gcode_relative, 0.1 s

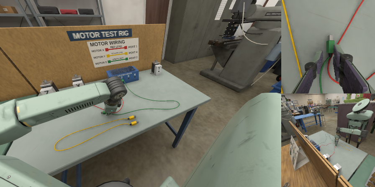R 632 -130 917, 47 12 -87, 80 -48 36, 21. Base. Camera 224 -53 1340, 62 -48 -62, -61 -79 0

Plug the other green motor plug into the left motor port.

G91 G1 X0.2 Y0.1 Z-2.4
